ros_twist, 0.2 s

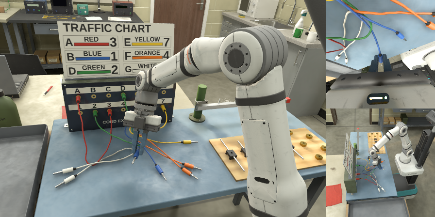R 448 208 950, -39 24 -89, -55 -84 1, 13. Base. Camera -108 362 1464, 79 -33 -52, -34 -94 8

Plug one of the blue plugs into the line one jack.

twist: {linear: {x: 0.064, y: 0.058, z: 0.059}, angular: {x: -0.01, y: 0.00, z: -1.13}}
gripper: {position: 0.000}
cmd_vel: {linear: {x: 0.000, y: 0.000}, angular: {z: 0.00}}
